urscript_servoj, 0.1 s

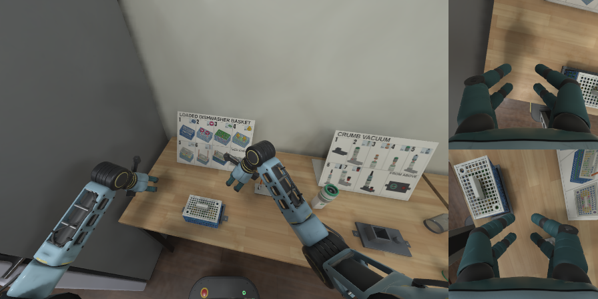R joints 22 7 -28 101 28 -99 62, 474 -40 370, 15 30 -94, 90 -44 0, 24, tips 19 -20 131, 19 20 131, -19 20 131, -19 -20 131. L joints -3 37 -4 118 31 -85 109, 460 317 355, 39 0 -92, 0 -100 0, 36, tips 19 26 131, 19 -26 131, -19 -26 131, -19 26 131. Torso joints 841. Base. Head 0 47. Camera 133 1 926, 68 0 -73, 0 -100 0
servoj([0.3788, 0.1196, -0.4966, 1.7549, 0.4876, -1.7207, 1.0838]) # right
rq_move(201) # right
set_thumb([0.019, -0.020, 0.131]) # right
set_index([0.019, 0.020, 0.131]) # right
set_middle([-0.019, 0.020, 0.131]) # right
set_ring([-0.019, -0.020, 0.131]) # right
servoj([-0.0549, 0.6535, -0.0681, 2.0531, 0.5424, -1.4801, 1.9053]) # left
rq_move(173) # left
set_thumb([0.019, 0.026, 0.131]) # left
set_index([0.019, -0.026, 0.131]) # left
set_middle([-0.019, -0.026, 0.131]) # left
set_ring([-0.019, 0.026, 0.131]) # left
set_torso([0.841])
set_base([0.000, 0.000, 0.0000])
set_head([-0.0002, 0.8196])

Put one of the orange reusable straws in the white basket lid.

servoj([0.3678, 0.1936, -0.3404, 1.7803, 0.5455, -1.6980, 1.0726]) # right
rq_move(200) # right
set_index([0.019, 0.021, 0.131]) # right
set_middle([-0.019, 0.021, 0.131]) # right
servoj([-0.0545, 0.6534, -0.0691, 2.0534, 0.5412, -1.4807, 1.9060]) # left
rq_move(174) # left
set_base([0.000, 0.000, 0.0001])
set_head([0.0017, 0.8197])
